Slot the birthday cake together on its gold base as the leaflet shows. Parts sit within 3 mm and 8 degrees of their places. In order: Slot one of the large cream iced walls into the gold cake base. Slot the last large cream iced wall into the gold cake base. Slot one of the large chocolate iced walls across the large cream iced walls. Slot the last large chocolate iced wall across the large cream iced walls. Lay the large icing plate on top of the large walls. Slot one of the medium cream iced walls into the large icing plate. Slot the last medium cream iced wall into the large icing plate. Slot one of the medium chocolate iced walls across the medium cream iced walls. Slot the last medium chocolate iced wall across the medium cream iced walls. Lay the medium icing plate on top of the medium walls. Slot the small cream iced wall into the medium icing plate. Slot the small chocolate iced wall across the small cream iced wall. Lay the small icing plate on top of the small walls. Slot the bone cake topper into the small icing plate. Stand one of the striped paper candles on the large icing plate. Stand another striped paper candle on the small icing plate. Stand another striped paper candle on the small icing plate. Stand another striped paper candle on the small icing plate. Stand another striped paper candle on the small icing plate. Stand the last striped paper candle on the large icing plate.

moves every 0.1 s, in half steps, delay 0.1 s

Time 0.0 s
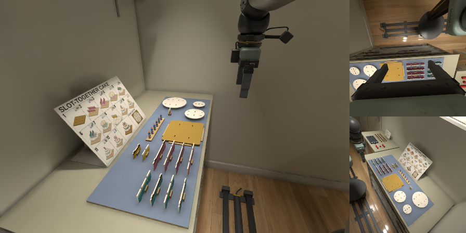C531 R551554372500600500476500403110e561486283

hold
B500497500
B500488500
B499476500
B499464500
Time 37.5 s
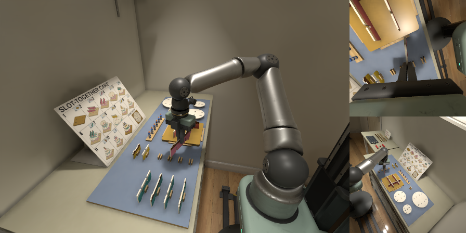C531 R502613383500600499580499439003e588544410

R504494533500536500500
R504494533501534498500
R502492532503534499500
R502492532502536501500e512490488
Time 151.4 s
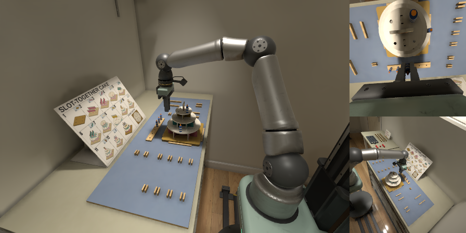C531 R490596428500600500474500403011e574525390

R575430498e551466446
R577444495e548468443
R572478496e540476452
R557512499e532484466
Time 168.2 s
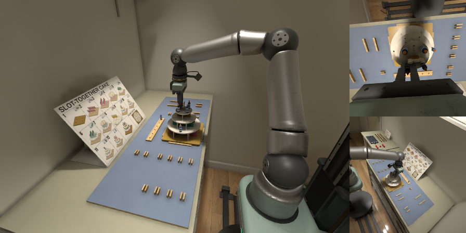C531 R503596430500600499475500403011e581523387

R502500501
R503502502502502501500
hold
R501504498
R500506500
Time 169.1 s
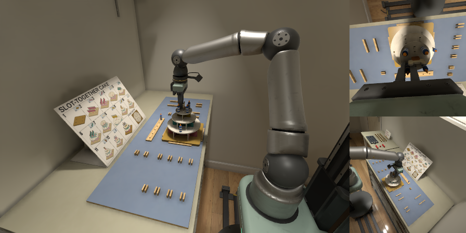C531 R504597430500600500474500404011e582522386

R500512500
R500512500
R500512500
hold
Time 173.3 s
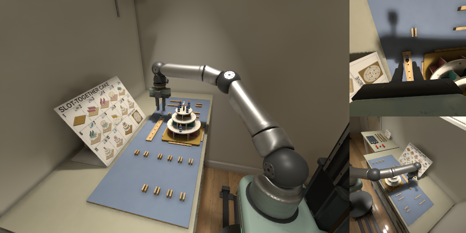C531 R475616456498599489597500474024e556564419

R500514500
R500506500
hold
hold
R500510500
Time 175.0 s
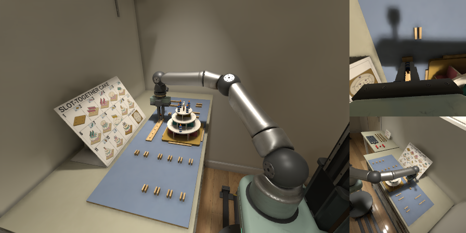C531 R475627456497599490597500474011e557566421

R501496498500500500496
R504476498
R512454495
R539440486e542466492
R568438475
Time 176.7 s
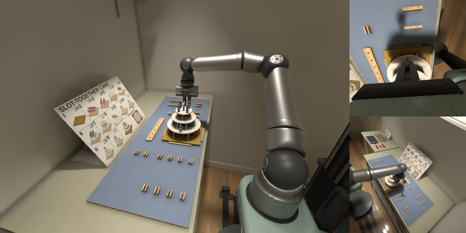C531 R512610441498599490597500474011e596546411

R500514500
hold
hold
R501500503
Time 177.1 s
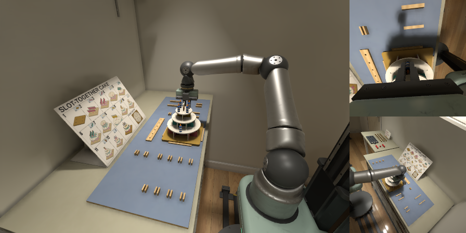C531 R512612441497599490597500474011e596547411

R500500504
R501502503
R500504500
R500506500
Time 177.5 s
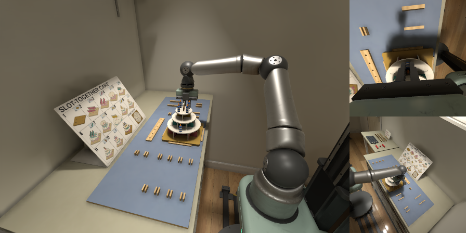C531 R512613442497599490597500474011e596547411

hold
R500502500
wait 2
R500506500e504508505
R501512498
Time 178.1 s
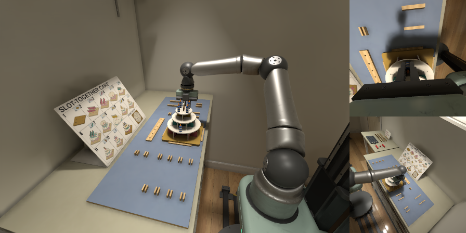C531 R512614442497599490597500474011e596548412

R500512500
R500510500
R500510500500500500500
hold
R500506500
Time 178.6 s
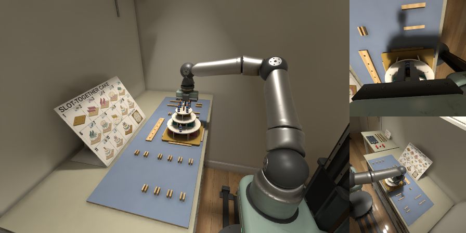C531 R512614442497599490597500474011e596548412

R500502500
hold
hold
R500502500500500500510
R500502500500500500508
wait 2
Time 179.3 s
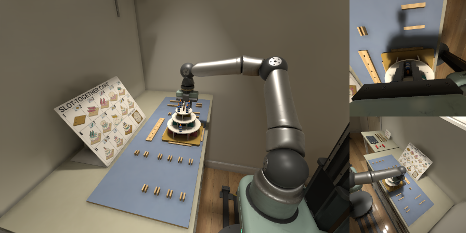C531 R512615442497599489597500474019e596548412

R500488500
R500466500
R500438500
R500412500
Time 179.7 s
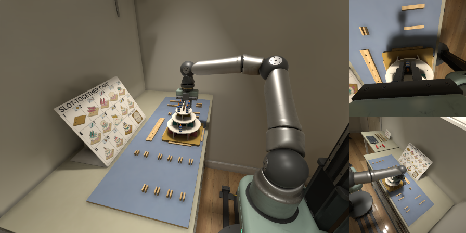C531 R512609442497599490597500474019e596545410

R503402514e489478484
R508406533e482490494
R513426552
R515450560
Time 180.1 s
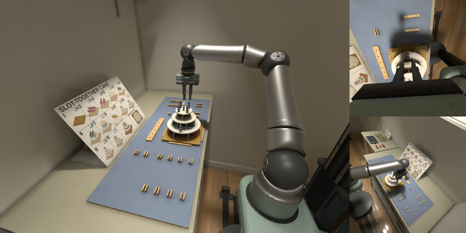C531 R513591445497599490597500474019e593542408

R516470556
R510484538
R506492522
hold
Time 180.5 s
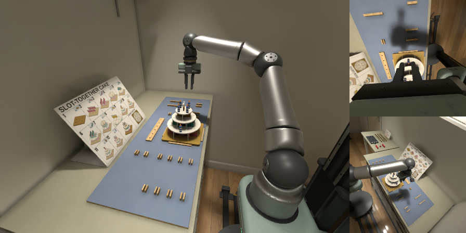C531 R516582457497599489597500474019e588544410

hold
hold
hold
hold
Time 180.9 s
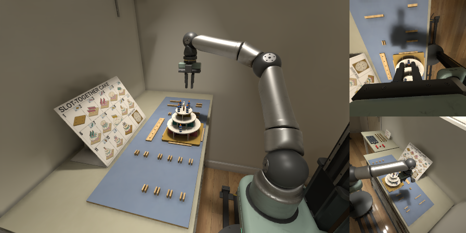C531 R516582458497599490597500474019e588544410

hold
hold
hold
hold
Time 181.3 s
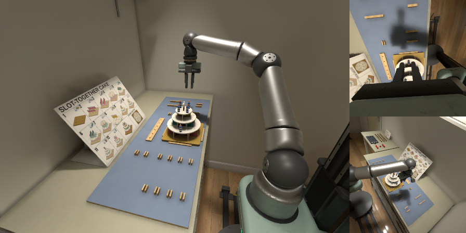C531 R516582458497599490597500474019e588544410

hold
hold
hold
hold
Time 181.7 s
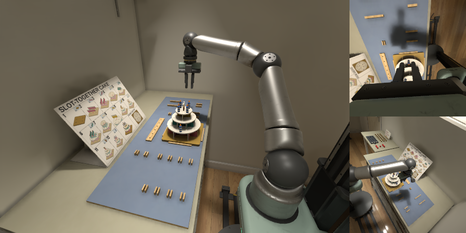C531 R516582458497599490597500474019e588544410

done
